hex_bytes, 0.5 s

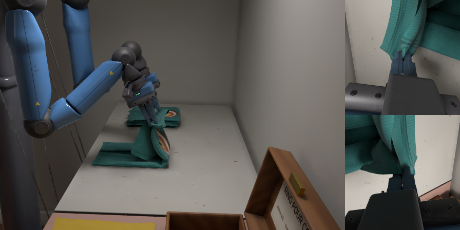R -56 416 1157, 41 91 -1, 91 -41 -4, 7. L -51 415 1295, 40 92 -2, -91 40 3, 5. Base. Camera 580, 1 32 95, 100 -2 0

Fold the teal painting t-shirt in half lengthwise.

800800800800800800EA57FB808806800800800FFF800800800
